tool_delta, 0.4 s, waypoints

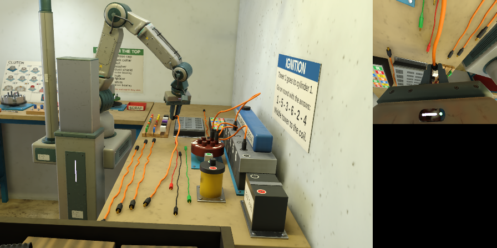R -40 372 1529, -14 94 32, -92 0 -39, 14. Base. Camera 512, 1 26 97, 100 -4 0

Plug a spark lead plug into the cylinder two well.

R504422452494540471486 B500500500
